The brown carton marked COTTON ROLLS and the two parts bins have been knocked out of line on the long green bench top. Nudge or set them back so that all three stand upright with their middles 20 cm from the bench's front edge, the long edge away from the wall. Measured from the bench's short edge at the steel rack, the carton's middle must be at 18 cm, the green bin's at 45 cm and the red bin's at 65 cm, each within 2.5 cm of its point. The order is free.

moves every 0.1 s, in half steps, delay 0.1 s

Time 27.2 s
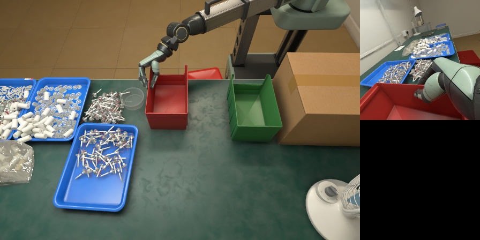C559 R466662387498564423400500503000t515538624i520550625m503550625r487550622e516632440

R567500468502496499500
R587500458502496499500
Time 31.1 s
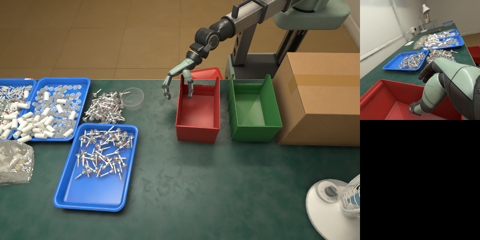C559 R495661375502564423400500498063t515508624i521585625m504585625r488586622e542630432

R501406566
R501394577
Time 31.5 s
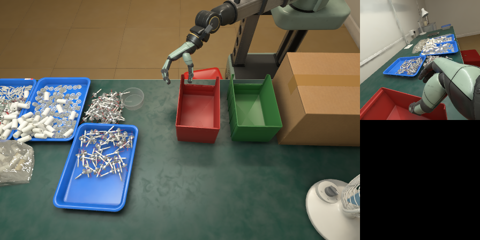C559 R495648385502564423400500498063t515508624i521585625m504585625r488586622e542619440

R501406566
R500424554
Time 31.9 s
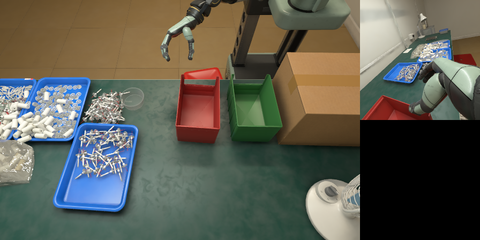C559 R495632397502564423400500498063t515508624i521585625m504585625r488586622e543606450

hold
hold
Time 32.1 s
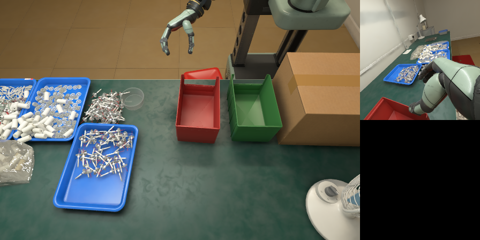C559 R495629399502564423400500498063t515508624i521585625m504585625r488586622e543603452

hold
hold
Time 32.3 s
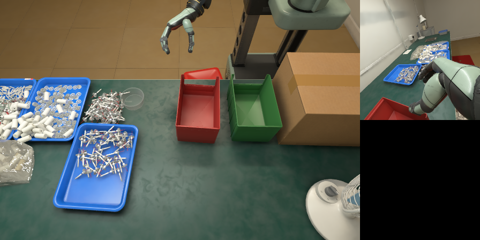C559 R495628399502564423400500498063t515508624i521585625m504585625r488586622e543603453

hold
hold
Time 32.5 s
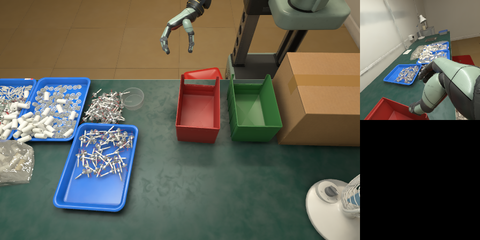C559 R495628399502564423400500498063t515508624i521585625m504585625r488586622e543603453

hold
hold
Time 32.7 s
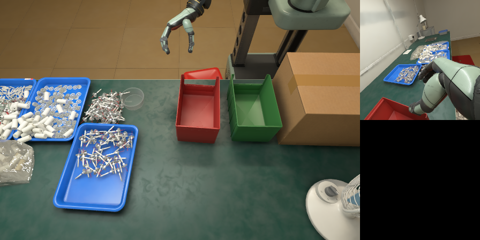C559 R495628399502564423400500498063t515508624i521585625m504585625r488586622e543603453

hold
hold
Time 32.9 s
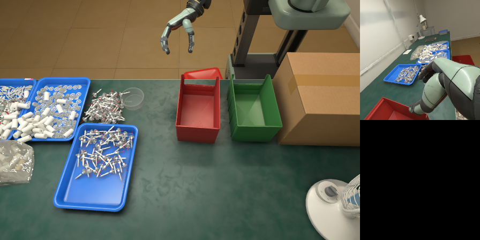C559 R495628399502564423400500498063t515508624i521585625m504585625r488586622e543603453

done
